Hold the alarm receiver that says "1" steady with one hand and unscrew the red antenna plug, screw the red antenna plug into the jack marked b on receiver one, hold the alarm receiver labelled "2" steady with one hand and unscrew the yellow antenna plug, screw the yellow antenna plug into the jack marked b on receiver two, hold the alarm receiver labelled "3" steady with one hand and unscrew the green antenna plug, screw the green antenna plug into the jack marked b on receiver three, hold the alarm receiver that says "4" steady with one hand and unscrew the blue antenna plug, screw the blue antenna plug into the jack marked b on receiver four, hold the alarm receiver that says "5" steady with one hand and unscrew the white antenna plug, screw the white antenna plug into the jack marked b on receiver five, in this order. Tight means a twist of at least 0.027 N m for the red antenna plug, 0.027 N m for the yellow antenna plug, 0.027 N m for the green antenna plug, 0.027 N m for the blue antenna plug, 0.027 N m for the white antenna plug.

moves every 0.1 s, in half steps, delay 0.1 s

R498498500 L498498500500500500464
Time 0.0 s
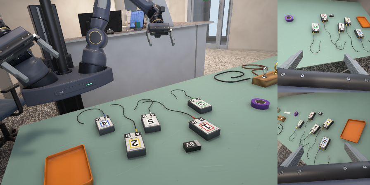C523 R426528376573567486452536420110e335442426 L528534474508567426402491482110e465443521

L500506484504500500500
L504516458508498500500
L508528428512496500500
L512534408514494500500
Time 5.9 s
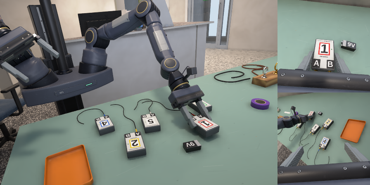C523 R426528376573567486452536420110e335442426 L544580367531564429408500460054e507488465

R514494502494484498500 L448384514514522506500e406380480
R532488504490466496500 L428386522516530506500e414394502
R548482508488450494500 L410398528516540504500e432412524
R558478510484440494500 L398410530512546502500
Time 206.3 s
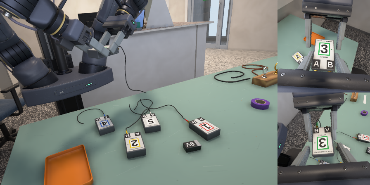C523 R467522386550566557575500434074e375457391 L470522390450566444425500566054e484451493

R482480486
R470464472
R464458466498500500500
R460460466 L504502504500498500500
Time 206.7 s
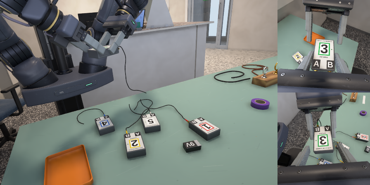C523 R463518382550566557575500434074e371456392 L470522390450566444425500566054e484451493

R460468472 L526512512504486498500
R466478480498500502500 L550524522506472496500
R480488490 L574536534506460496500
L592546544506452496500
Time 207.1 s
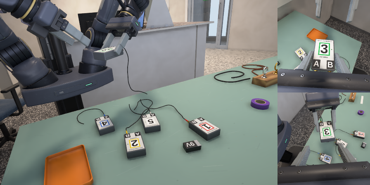C523 R455512376549567556575500434074e368455393 L478526393459568439417499555054e483449497

L604552548506448496500
L608556546504446496500
L610558542504446498500
L612562538502450498500
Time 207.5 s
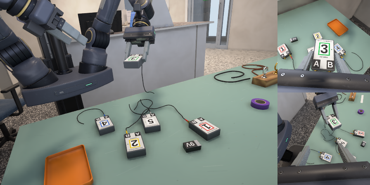C523 R455512376549567556575500434074e368455393 L500537402486571431402500520054e483450501

L612568530502454500500e548532496
L608572522500460500500e560544490
L606576510498466498500e570558486
L600576500498472498500e574568486
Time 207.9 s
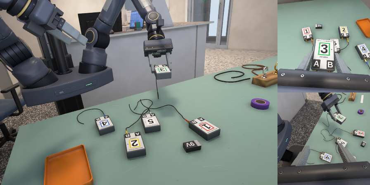C523 R455512376549567556575500434074e368455393 L524552407508572431401499488054e495458499

L594574492496478498500
L584566488494482498500
L574566490494484498500
L560560490492488496500
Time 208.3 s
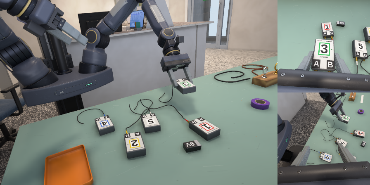C523 R455512376549567556575500434074e368455393 L543568406520570431404500472054e509474498

L546558492492492496500
L532554494492494496500
L518546496494496498500
L510538498
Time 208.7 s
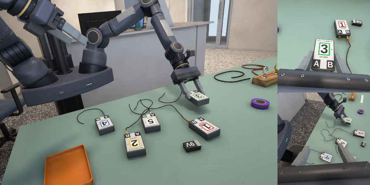C523 R455512376549567556575500434074e368455393 L552581404525566429406500466054e518492502

L506526498
L502520498500498500500
L500508500
hold
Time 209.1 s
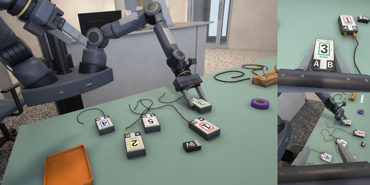C523 R455512376549567556575500434074e368455393 L554587404526566429406500465054e520497503

hold
hold
L498500500500500500520
hold
hold
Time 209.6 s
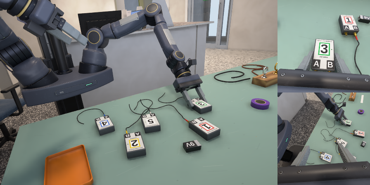C523 R455512376549567556575500434074e368455393 L554587404527565429406500465054e520498503

hold
hold
hold
hold
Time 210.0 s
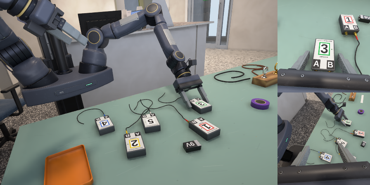C523 R455512376549567556575500434074e368455393 L554587404526565429406500465074e520498503

hold
L494468510
L488438520
R496498502 L468416522
L442414516
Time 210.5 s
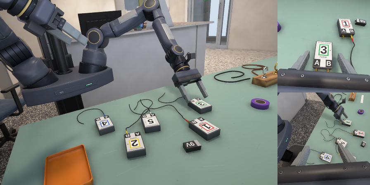C523 R455512376549567556575500434074e368455393 L551576407526565429406500465074e516487505

L412436502502500500500
L386462488502498500500
L376484477
L372492473502498502500e504506478
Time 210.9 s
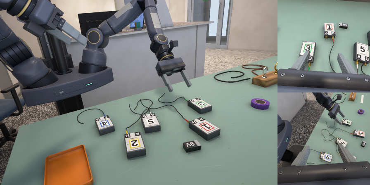C523 R455512376549567556575500434074e368455393 L530567405527566430407500464074e512480508

L370496471e504506460
L374498473502498500500e506512446
L370498473500498500500e508518432
L374500473500498500500e506522420
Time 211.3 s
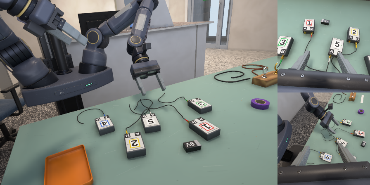C523 R455512376549567556575500434074e368455393 L503567399528567431407500462074e514482498

L374504473502498502500e500528406
L380510475e492530398
L386512476502498500500e484532392
L396514478
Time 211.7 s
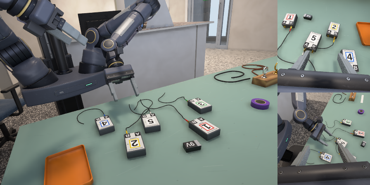C523 R455512376549567556575500434074e368455393 L478569394529568432408500461074e512488476

L408516480500498500500
L422516484
L436514488
L450510490
